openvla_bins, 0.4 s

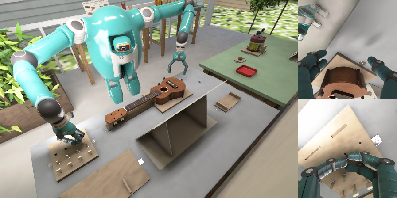R -359 208 693, 3 73 68, 100 -5 0, 0, tips 0 -9 130, 12 10 132, -12 2 128. L 209 -200 1067, -5 89 46, 95 18 -24, 89, tips 0 54 145, 12 -53 147, -12 -53 147. Base. Camera 646, -3 -73 -68

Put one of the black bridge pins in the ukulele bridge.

175 78 132 127 144 138 1 128 128 128 128 128 128 128 128 128 128 128 128 128 128 128 181 128 128 128 128 128 128 128 128 128 128 128 128
